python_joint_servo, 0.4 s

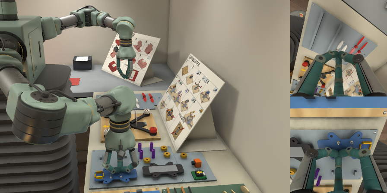R joints 76 65 -94 121 -132 95 59, 391 -319 15, 0 0 -100, -87 50 0, 1, tips 0 -9 132, 8 4 133, -7 3 133. L joints 101 58 -102 113 -118 102 83, 449 303 130, 0 0 -100, 50 87 0, 0, tips 0 7 147, 6 -4 147, -7 -4 147. Torso joints 358. Base. Camera 364 -1097 572, 12 92 -37, 99 -12 2
right.servo_j([1.333, 1.128, -1.637, 2.113, -2.306, 1.657, 1.034])
right.gripper.move(0.001)
right.move_thumb(0.000, -0.009, 0.132)
right.move_index(0.008, 0.004, 0.133)
right.move_middle(-0.007, 0.003, 0.133)
left.servo_j([1.756, 1.007, -1.783, 1.966, -2.062, 1.783, 1.442])
left.gripper.move(0.000)
left.move_thumb(0.000, 0.007, 0.147)
left.move_index(0.006, -0.004, 0.147)
left.move_middle(-0.007, -0.004, 0.147)
torso.move(0.358)
base.move(0.000, 0.000, 0.000)

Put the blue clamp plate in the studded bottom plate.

right.servo_j([1.381, 1.061, -1.614, 2.143, -2.299, 1.738, 1.083])
right.gripper.move(0.000)
right.move_thumb(0.000, -0.004, 0.129)
right.move_index(0.001, 0.000, 0.128)
right.move_middle(0.000, -0.001, 0.128)
left.move_thumb(0.000, 0.003, 0.144)
left.move_index(0.001, -0.001, 0.144)
left.move_middle(-0.001, -0.001, 0.144)
